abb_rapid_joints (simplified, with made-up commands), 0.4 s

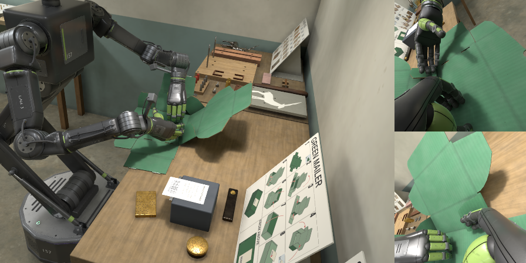R joints 24 32 -22 99 82 -58 59, 498 -79 902, -17 96 -22, 90 6 -43, 96, tips 16 -12 123, 21 105 124, 4 106 125, -12 107 122, -28 104 102. L joints 51 26 -52 94 69 -79 -25, 473 50 840, -2 9 -100, -24 97 9, 36, tips 15 -22 124, 21 -72 125, 4 -73 126, -12 -73 121, -27 -75 109. Torso joints 381. Base. Camera 777 -1059 1507, -14 83 -54, 97 23 10
T_ROB_R: MoveAbsJ [24.3,32.4,-21.9,98.8,81.5,-58.0,58.7], v10, fine, tool0;
T_ROB_R: g_MoveTo 96.0;
T_ROB_R: Set_thumb [15.5,-11.9,122.8];
T_ROB_R: Set_index [21.0,105.1,124.3];
T_ROB_R: Set_middle [4.3,106.5,125.2];
T_ROB_R: Set_ring [-12.5,106.6,121.6];
T_ROB_R: Set_little [-28.1,104.4,102.2];
T_ROB_L: MoveAbsJ [51.2,26.2,-52.0,94.1,68.8,-78.6,-24.7], v10, fine, tool0;
T_ROB_L: g_MoveTo 35.8;
T_ROB_L: Set_thumb [15.1,-21.6,124.4];
T_ROB_L: Set_index [21.0,-71.9,125.4];
T_ROB_L: Set_middle [4.0,-72.9,125.5];
T_ROB_L: Set_ring [-12.4,-72.9,121.3];
T_ROB_L: Set_little [-27.0,-75.2,109.4];
Set_torso [381.4];
Set_base [0.0,0.0,0.0];

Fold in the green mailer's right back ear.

T_ROB_R: MoveAbsJ [24.7,32.1,-22.2,98.4,81.1,-57.9,58.9], v10, fine, tool0;
T_ROB_R: Set_thumb [15.4,-11.9,122.7];
T_ROB_R: Set_index [21.1,105.6,124.3];
T_ROB_R: Set_middle [3.9,106.0,125.7];
T_ROB_R: Set_ring [-12.6,106.7,121.6];
T_ROB_R: Set_little [-28.2,104.3,102.2];
T_ROB_L: MoveAbsJ [50.7,25.9,-52.8,93.4,67.8,-78.6,-24.5], v20, fine, tool0;
T_ROB_L: g_MoveTo 44.2;
T_ROB_L: Set_thumb [15.2,-21.4,124.5];
T_ROB_L: Set_index [21.1,-87.5,126.4];
T_ROB_L: Set_middle [3.9,-73.3,126.5];
T_ROB_L: Set_ring [-12.5,-73.3,121.3];
T_ROB_L: Set_little [-27.1,-75.1,109.4];
Set_base [0.1,0.0,0.0];
